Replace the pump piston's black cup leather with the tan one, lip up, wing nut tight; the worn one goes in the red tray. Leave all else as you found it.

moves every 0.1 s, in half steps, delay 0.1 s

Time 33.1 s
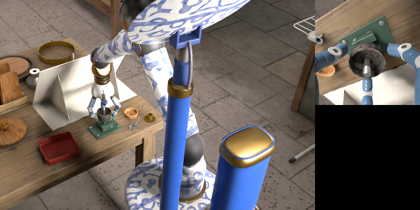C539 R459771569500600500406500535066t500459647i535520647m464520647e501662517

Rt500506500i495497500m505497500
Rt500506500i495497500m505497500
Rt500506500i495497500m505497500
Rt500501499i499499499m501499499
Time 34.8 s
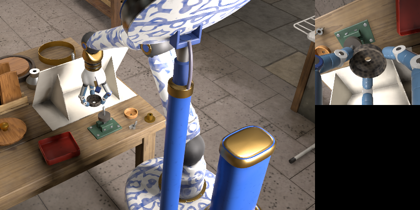C539 R449748558495600505402494521051t500468646i529517646m470517646e507655506

R423504409504464507500
R424528412496464493500
R427544420491466486500
R437550430493470488500
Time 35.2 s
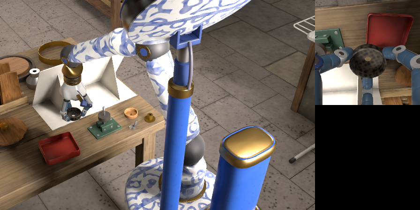C539 R433751539494600504400494493051t500468646i529517646m470517646e504654501

R451544444494476492500
R466534460496482496500
R482520478497490497500
hold
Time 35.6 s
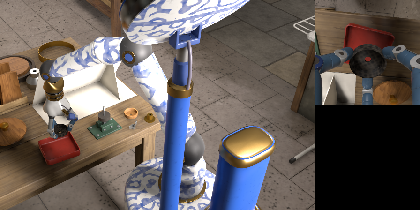C539 R423760528500600500403500477051t500468646i529517646m470517646e492661503

R499500499
R500498500
hold
hold
R493518507
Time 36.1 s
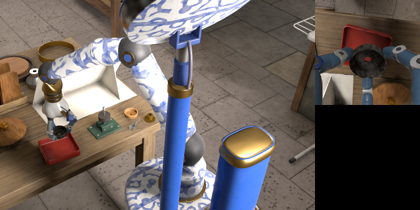C539 R423760527500600500403500477051t500468646i529517646m470517646e491661504

R486542515
R480568525
R477584528501498501500
R484588520
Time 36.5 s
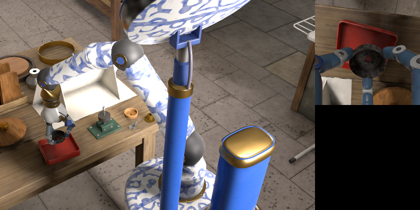C539 R419771531501600499403500477051t500468646i529517646m470517646e486666507

R493582510
R497562503
R500542500
R501520499
